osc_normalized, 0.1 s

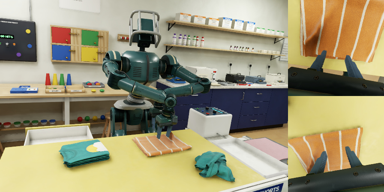R 477 -19 899, -13 -2 -99, 14 -99 0, 53. L 319 31 881, 14 0 -99, -5 -100 -1, 54. Base. Camera 1398 -563 1368, -89 39 -23, 39 92 8

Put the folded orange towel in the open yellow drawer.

[0.005, 0.069, -0.077, -0.006, 0.008, -0.042, 0.04, -0.004, -0.025, -0.044, -0.002, -0.008, 0.030, 0.02, 0.000, 0.000, 0.000]
